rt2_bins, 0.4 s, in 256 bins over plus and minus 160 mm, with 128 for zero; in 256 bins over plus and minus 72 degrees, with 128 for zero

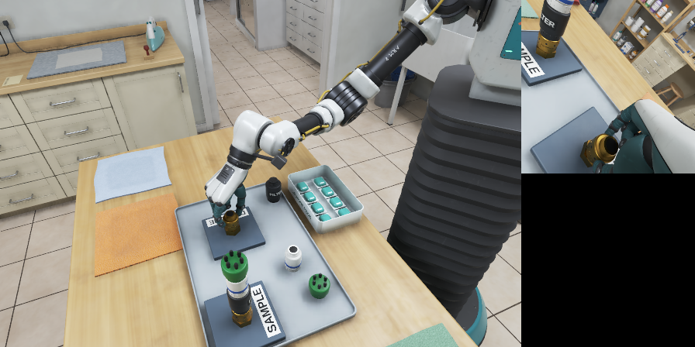R 547 -488 68, 0 1 -100, 96 -29 0, 19, tips 15 23 124, 15 71 125, 7 43 67, -9 40 60, -21 40 54. Base. Camera 970 -123 656, -65 -42 -64, -51 86 -5

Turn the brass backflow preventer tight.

0 128 127 128 127 127 44 242 128 128 128 128 128 128 128 128 127 128 128 127 128 128 126 128 128 128
